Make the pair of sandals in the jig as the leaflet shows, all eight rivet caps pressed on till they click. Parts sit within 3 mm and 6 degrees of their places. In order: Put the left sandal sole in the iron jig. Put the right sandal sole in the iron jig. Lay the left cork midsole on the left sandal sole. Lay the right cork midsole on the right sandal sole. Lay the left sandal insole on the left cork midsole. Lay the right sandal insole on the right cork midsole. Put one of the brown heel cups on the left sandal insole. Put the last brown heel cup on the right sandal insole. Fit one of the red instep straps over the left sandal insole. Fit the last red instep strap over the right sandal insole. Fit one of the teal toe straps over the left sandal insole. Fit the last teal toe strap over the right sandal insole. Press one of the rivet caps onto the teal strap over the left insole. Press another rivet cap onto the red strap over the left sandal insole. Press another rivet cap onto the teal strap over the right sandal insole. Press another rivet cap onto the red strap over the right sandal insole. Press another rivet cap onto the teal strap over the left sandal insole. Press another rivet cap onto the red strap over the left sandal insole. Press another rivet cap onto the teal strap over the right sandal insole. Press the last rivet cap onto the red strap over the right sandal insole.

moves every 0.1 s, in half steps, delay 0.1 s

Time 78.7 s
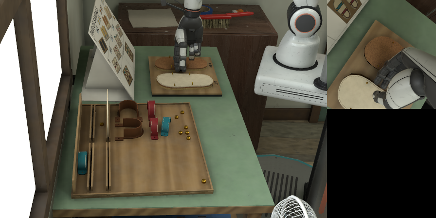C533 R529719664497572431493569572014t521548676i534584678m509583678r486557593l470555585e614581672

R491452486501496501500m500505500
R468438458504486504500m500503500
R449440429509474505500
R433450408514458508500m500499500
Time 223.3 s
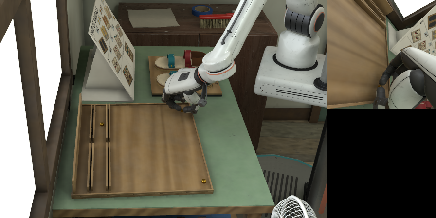C533 R528727598515593534409500541000t524552655i526579657m509563593r485559583l469558575e602597625

R509446531500496500500
R516444559501490499500
R523450589500484497500t501504497r500501499
R527464605500478497500t501505497i501496498m500501499r500501498l500500499
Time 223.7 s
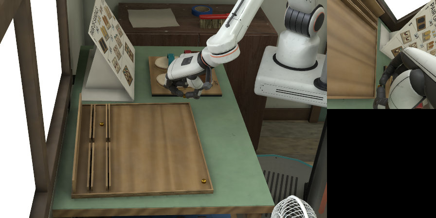C533 R530716607513593535407500536000t524552655i526579657m509563593r485559583l469558575e608590633

R531476615500476497500i501495497m500501498r500501497l500501498
R530488614500478497500t501506497i501494497m500501497
R527510603500482497500t501507497i501493497r500501498
R523528586501486499500i501493496
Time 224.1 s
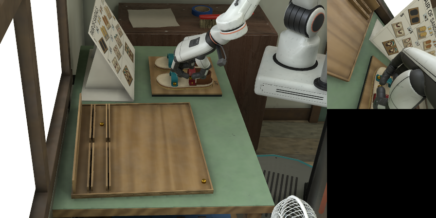C533 R537713634509593536402503518000t524552654i526579657m509564590r486560580l469559573e623580655

R514538549
R506538520501498501500l500500499
R502524504t501508496
R500508500t501507497i501494497
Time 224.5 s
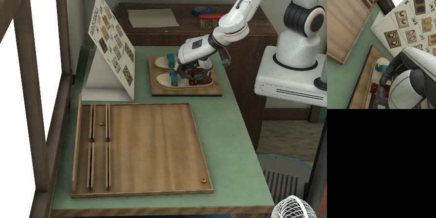C533 R538720640508593537401503514000t524552654i526579657m509564589r486561580l469559572e623580656

Rt501506497i501495497
Rt501503498i501497498
Rm500500501r500500501l501500501
Rm500499502r500500502l501499502
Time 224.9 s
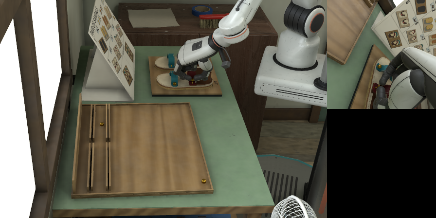C533 R538721640508593537401502515000t525552654i526579657m509564590r486561580l468559572e622580655

Ri500497499
R501502501499500501500
R501504501497500503500
R503506503
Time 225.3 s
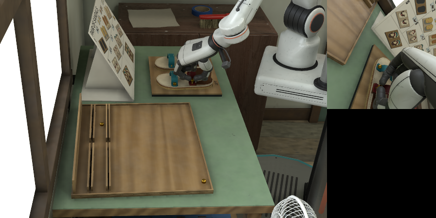C533 R538721640507593536401502514000t525552654i526579657m509563591r486561582l469558574e622580655

R502504504
R500504503
R501504501
R501504501
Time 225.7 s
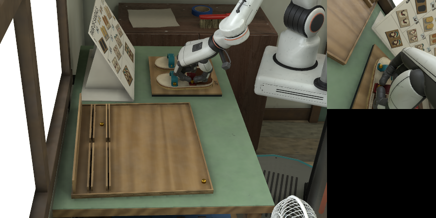C533 R538722640507593536401501515000t525552654i526579657m509563591r486561582l469558574e621580655

R501504501
hold
hold
hold
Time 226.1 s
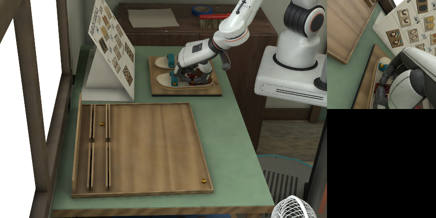C533 R538723640507593536401501515000t525552654i526579657m509563591r486561582l469558574e620581654

R501504501
R501510501
R501512501
R503512503t500504499i501496498m500500501
R503510503t501505498i501496498m500501500r500500499l501501500
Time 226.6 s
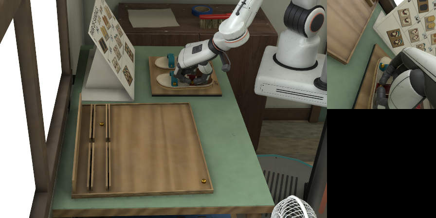C533 R538724640506593536401501515000t524551654i526579656m509563591r486561582l469558574e619581654

Rt501506498i501495498m500501499l501501499
Rt501507498i501494498m500501498r499501498
Ri501493498l500500499
Rt501508498
R503506503m500500499r500500499
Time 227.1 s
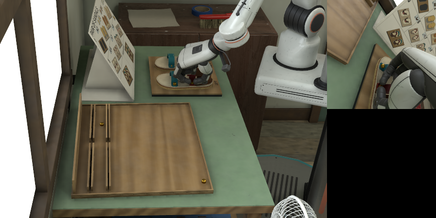C533 R538724640506593535401501515000t524551654i526579656m509564590r485561580l469559573e619581654

R503500503
R503496503t501504498i501496498
R502494504t500500499i500499499m500500501
R500492503t500498499i500500499
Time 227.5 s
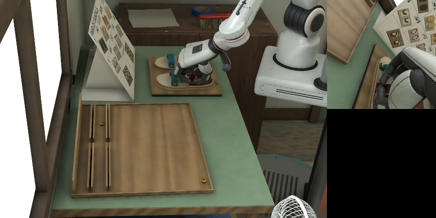C533 R538724640507593536401501514000t524552654i526579657m509564589r486561580l469559572e620581654

Rt500498500i500502500
R501496501t500497500i500503500
Rt500497501i499505500m500499504r500498503l501498503
R501492501501500501500t500498501m500498509r500499505l500499505
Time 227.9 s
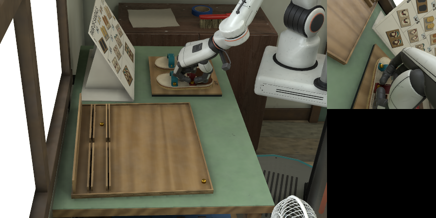C533 R538723640507593536401501515002t524549654i526582656m509564590r486561580l469559572e620581654

R503484503507500501500m499498511r500496507l501496506
R503480503510500501500i500501500m499499509r500498508l501498507
R501486501m500499505r500499507l501499506
R501496501501500501500m500500503
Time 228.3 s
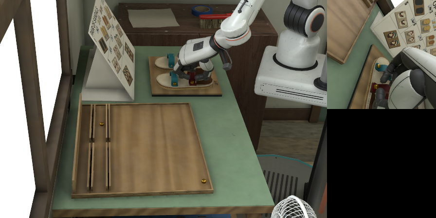C533 R538720641506591540401500514004t524548655i525586657m509561602r486557589l469555581e622580654

Rm500501502r500500503l501500502
Rt500505500i500496500m500501502l501500502
Ri500495500
Rt500504500i500495500r500500501
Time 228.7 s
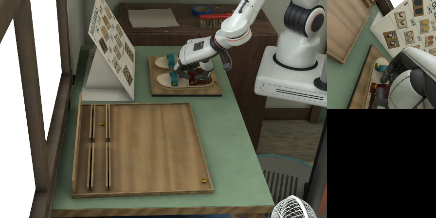C533 R539720641505591540401499515001t524550655i525584657m509562605r486557593l470555584e622580654

Rt500503500i501495500
Rt500503500i501495500
Rt500503500i501495500
Rt500504500i500495500
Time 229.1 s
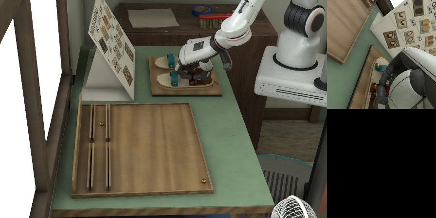C533 R539720641505591540401499515000t524554655i526578657m509562605r486557594l470555585e622580654

R501498501t500504500
R501500501t500500499i500499499
R501506501t501502498i501496498m500500499r500500498l500500498
R500510503m500500496r500500496l500500497
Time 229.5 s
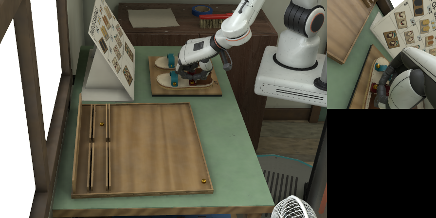C533 R539720641505591540401499515000t524556655i526575657m509562605r486557594l470555585e622580654

R500510503t500503499m500499495r500500496l501500496
R501508501m500500495r500500496l501501496
R501508501m500500496r500501497
R503508503m500501497r500501497l500501498
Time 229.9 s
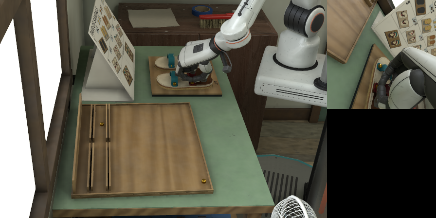C533 R538722640505591540401499515000t524556654i527573656m509561599r486557589l470556580e620581653

R502510504t500502499i500499500
R502510504
Ri500499500
R504508504t501505498i501496499m500500499r500501499l500500499
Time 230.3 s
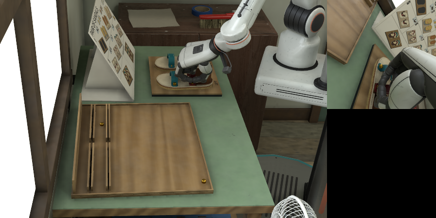C533 R538723640505592540401499515000t524556654i527573655m509562597r486558587l470557578e619581653

Rt501508497i501494498m500501496r500501497l500501497
Rm500500496r500501496
Rm500500496r500501496l501501497
R503510506m500501496r499501497l501501497
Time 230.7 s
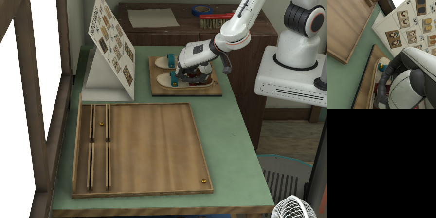C533 R538723640505592540401499515000t524557653i527573655m509563593r486559583l469558576e619581653

R503512506r499501497
R503514506m500501498r499502498l500501498
hold
Rr500501499
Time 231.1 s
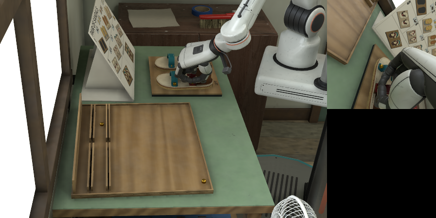C533 R538723640505592540401499515000t524557653i527573655m509564590r485561580l469559573e619581652

hold
R504510507
R504504507
R504494507
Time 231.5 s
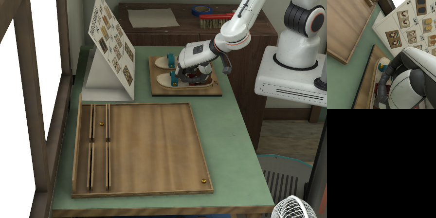C533 R538723640505592540401499515000t524557653i527573655m509564589r486561580l469559572e619581653

R506486506t501504499i500497499m500499502r500499502l501499502
R504480504t501498500i499505500m500497506r500500505l501498505
R501484501t500492501i498511501m500496511r500499508l501497510
Rt500491501i498511501m499499512r500497511l501498506
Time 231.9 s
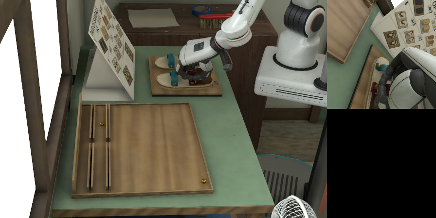C533 R539720641505591540401499515000t524556654i526576656m510561594r486560584l469557576e621580654

Ri499507501l500499502
Rt500504500i500498500m499502505r500498505l500499504
Rt501508500i501494500
Rl501500503
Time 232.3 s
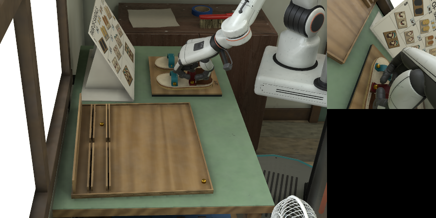C533 R539720641505591540401499515000t524551655i525584657m509561604r486557594l469555583e622580654

Rt500504500i501494500
Rt499503500i500494500
Rt499503500i500494500
Rt500501499i500497498
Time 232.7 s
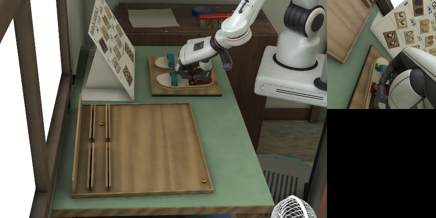C533 R539720641505591540401499515000t524557655i526577658m508562605r486557594l470555584e622580654

R501504501t501504498i501494497m500500498r500501497l500501498
R500510503t501503499i502496498m500500495r500500496l501500496
R500510503r500500496l501501496
R501508501t500502499m500500495r500500496l501501496
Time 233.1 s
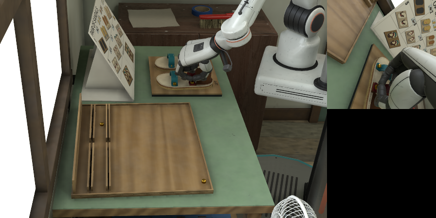C533 R539721641505591540401499515000t524558655i528575657m509562601r486557590l470556581e620581653

R501508501m500500496r500501497l500501497
R501510501i500498499r500501497
R502510504
R503510503i500498499
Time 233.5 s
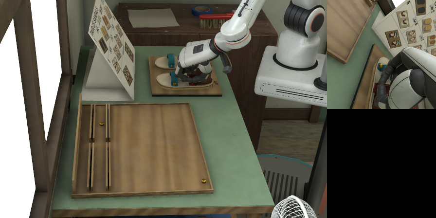C533 R538722640505591540401499515000t524558654i528574656m509562597r486558587l470557578e620581653

Rt501505498i500495498r499501499
Rt501508497i500493497m500501497r499501497l500501498
R503508506m501500496r500501496l500501497
Rm501500496r500501496l501501497
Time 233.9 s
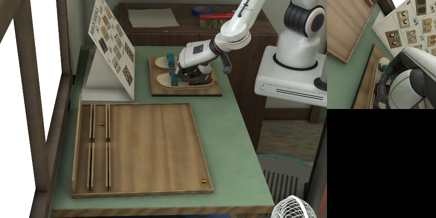C533 R538723640505592540401499515000t524558654i527574655m509562595r486559584l469558576e619581653

Rm500501496r500501497l500501497
R503510506r500501497
R503514506m500501497r500502498
hold
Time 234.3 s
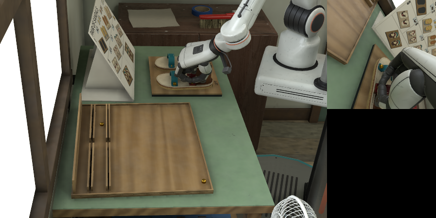C533 R538723640505592540401499515000t524559653i527574655m509563590r486560580l469559573e619581652

hold
hold
R504500507t502509496i501491496m500500501
R504488504t503512495i502489495m500500502r499500501
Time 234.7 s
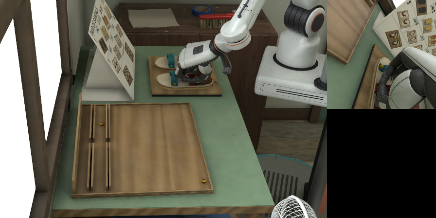C533 R538723640505592540401499515000t523559653i527574655m510564589r486561580l469559573e619581652

R504472496t502507497i501494497m500500503r500499502l501499502
R502456480t501497499i499504499m500499505r500496505l501499505
R502454446497504500500t501490501i499511500m499498512r500498506l501497510
R501462415494508500500t501489502i499510501m499499507r500498510
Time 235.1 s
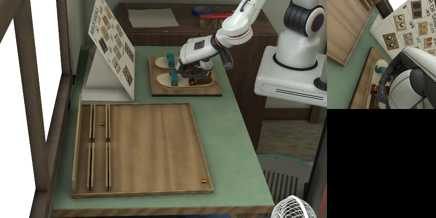C533 R539716637505592540401499515000t524557653i526577655m510562594r486558584l469558577e623580655

R502476394490514502500t500493501m500500504
R503486387486520503500m500500503r500500506l501500502
R504494382483524503500m500499505
R504496382480524503500m500500503r500500501
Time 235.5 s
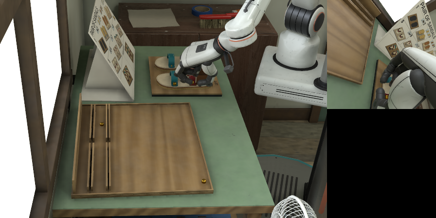C533 R539712610507595530404498529004t524548655i526585657m509561603r486557594l470556584e619583645

R503498384480524503500m500501502
R504498382480526506500
R506500381480526509500
R507500382480526509500m500500501
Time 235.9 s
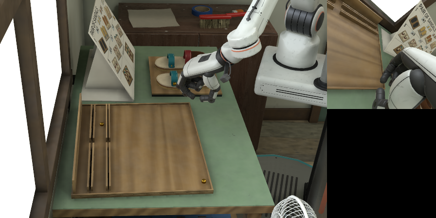C533 R540712587507598517411498545004t524548655i526585657m509562605r486557594l470556584e616587636

R504498382480526509500
R506498384480526509500
R507500385482524510500
R507500382482524513500
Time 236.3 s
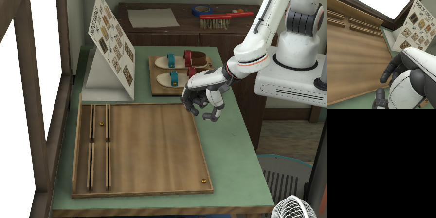C533 R541711561501600503421499562004t524548655i526585657m509562605r486557594l470556584e613594622

R506500381483524515500
R507502382485524513500
R507506385486522512500
R507512388486518512500
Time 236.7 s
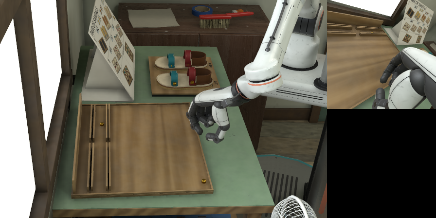C533 R542712535491599494434499575004t524548655i526585657m509562605r486557594l470556584e612607607

R505520399489512509500
R504528412493508504500
R500536436
R499544466496500502500
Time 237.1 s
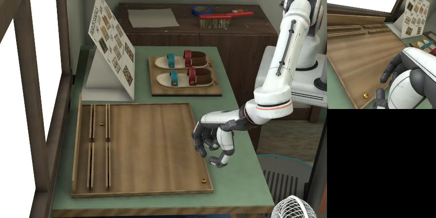C533 R543718512485598490442499582004t524548655i526585657m509562605r486557594l470556584e611634590

R498532490
R499514499
hold
hold
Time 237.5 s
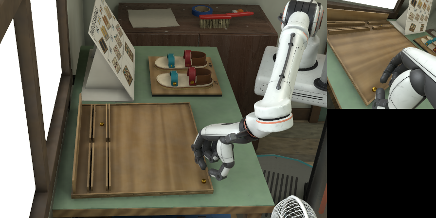C533 R543722510485598489442500581004t524548655i526585657m509562605r486557594l470556584e611637588

hold
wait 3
R499498504
hold
hold
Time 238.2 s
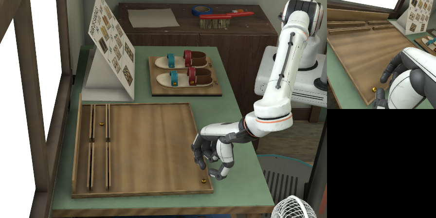C533 R543722510485598489442500581004t524548655i526585657m509562605r486557594l470556584e610636589

R500502503
R496520502
R493538499
R493540499
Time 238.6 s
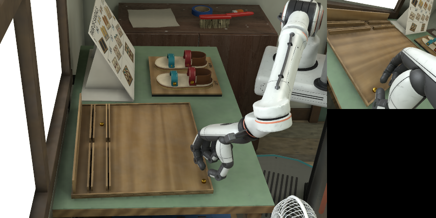C533 R542725510485598489442500581004t524548655i526585657m509562605r486557594l470556584e610639588

R497526500499500501500
R500510503
hold
hold
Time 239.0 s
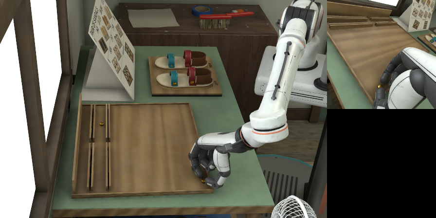C533 R541730510484598488442500581004t525548654i526585657m509562605r486557594l470556584e609641587

Rt500502501i500497500
Rt500504501i500495500
Ri500495500
Rt500504500i501495500
Rt500503500i501495500
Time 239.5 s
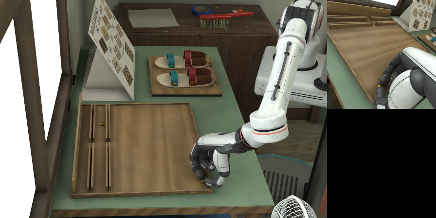C533 R541730510484598488442500581000t525552655i526581657m509562605r486557594l470556584e609641587

Rt499499499i500499499
Rt500502498i500497498m500500499r500500499l500500499
Rt500503497m500500496r500500496l500500497
Rt501504498i501497498m500499495r500500496l500500496
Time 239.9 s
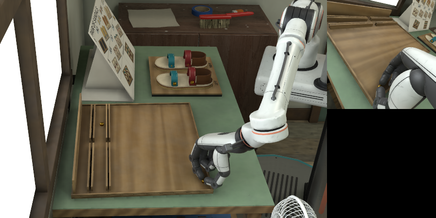C533 R541730510484598489442500581000t524552655i526579656m509562605r486557593l470556584e609641587

Rt501505498m500500495r500500496l501501496
Ri501496498m500500495r500501496l501501497
Ri500495498m500500496r500500496l501501497
Rt501503498i500497499m500500496r500501496l500501497
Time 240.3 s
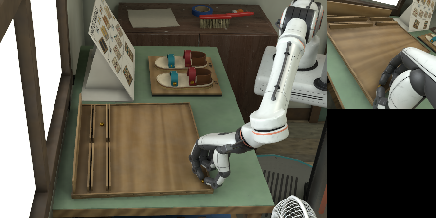C533 R541730510484598489442500581000t525552655i527579656m509562599r486557588l470557579e609641587

R500496503m500501496r500501497l500501497
R502478504r499501497
R500458511m500501498r499502498
R497444538500502500500t500504499
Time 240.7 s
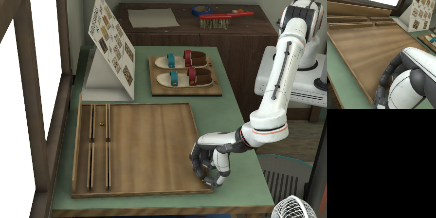C533 R541729510484598489442500581000t525552654i526579656m509562594r486558584l470558575e610640587

R490446571500508500500
R487454601500518500500r500501499l500500499
R487470615501528499500t501505498i501496499m500500499r500501498l500501499
R486482622501540499500t501506497i501495498m500501498r500501498l500501498
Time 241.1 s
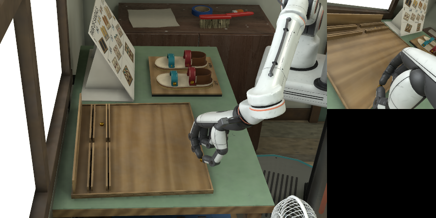C533 R539718523483598488447501585000t524552655i526579656m509563593r486560583l469558575e609622596

R485488623501550499500m500501497r500501498
R485490623504556498500t501507497i500494497
R485492623504558498500t502508496i501493496
R486494625504560498500r500501499
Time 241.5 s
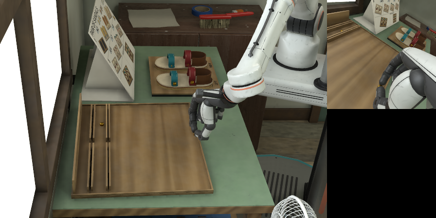C533 R536715549481598493478502597000t524552655i526579657m509564590r486561580l469559573e606612606

R486494622501558499500
R485494623501558499500t501508496l500500499
R485492623503560497500
R485492623503560497500
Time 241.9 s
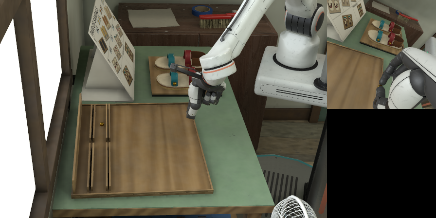C533 R533714576480598501520503598000t525552655i526579657m509564590r486561580l469559573e600606616

R483494625501560499500
R483494622503558500500
R483492622503558500500
R485492623501558499500
